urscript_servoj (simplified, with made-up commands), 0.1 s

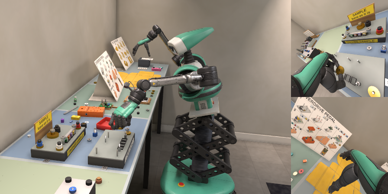R joints 94 68 -30 112 83 -104 27, 495 -304 250, 0 0 -100, 99 17 0, 96, tips 15 -12 123, 21 106 124, 4 106 125, -13 107 122, -28 104 102. L joints 67 126 -59 91 96 -50 29, 350 726 109, 1 -1 -100, -63 -78 0, 13, tips 17 -27 107, 18 -65 108, 6 -45 63, -10 -43 56, -22 -42 51. Torso joints 114. Base. Camera 22 1838 663, 18 -93 -33, -98 -21 5
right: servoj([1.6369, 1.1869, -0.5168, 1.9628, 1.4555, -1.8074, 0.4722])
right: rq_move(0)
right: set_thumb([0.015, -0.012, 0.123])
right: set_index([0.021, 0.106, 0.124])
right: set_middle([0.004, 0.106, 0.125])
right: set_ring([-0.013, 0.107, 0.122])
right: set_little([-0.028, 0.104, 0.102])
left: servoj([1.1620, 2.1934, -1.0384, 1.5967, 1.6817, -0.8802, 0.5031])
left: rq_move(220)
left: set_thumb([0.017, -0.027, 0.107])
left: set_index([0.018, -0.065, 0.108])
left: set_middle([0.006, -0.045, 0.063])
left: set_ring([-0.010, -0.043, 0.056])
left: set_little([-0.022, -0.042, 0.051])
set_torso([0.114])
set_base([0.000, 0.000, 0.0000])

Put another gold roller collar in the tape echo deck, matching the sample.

left: servoj([1.1028, 2.0791, -1.0098, 1.3330, 1.6612, -0.9096, 0.4930])
left: rq_move(255)
left: set_thumb([0.017, -0.032, 0.105])
left: set_index([0.019, -0.059, 0.105])
left: set_ring([-0.011, -0.044, 0.055])
set_base([0.000, 0.000, -0.0001])
